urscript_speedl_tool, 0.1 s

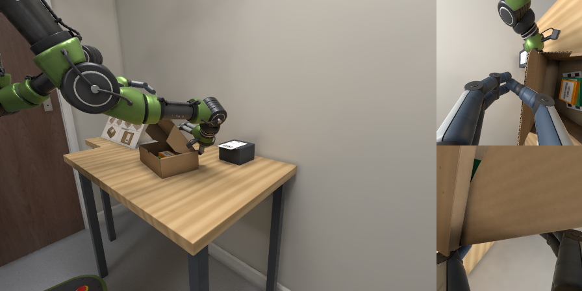R -132 220 839, -66 33 68, -48 -88 -4, 98, tips 0 -58 145, 12 57 147, -12 57 147. L -232 48 778, 90 30 32, -25 95 -19, 0, tips 0 3 144, 12 -5 146, -12 -5 146. Base. Camera 325, 0 28 96, 100 0 0

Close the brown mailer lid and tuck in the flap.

speedl(in_tool([-0.005, 0.003, 0.003, -0.02, 0.00, 0.03]), a=5) # right
rq_move(57) # right
set_thumb([0.000, 0.000, 0.000]) # right
set_index([0.000, 0.000, 0.000]) # right
set_middle([0.000, 0.000, 0.000]) # right
speedl(in_tool([-0.015, 0.026, 0.044, 0.00, 0.00, 0.00]), a=5) # left
rq_move(255) # left
set_thumb([0.000, 0.000, 0.000]) # left
set_index([0.000, 0.000, 0.000]) # left
set_middle([0.000, 0.000, 0.000]) # left
set_base([0.000, 0.000, 0.00])
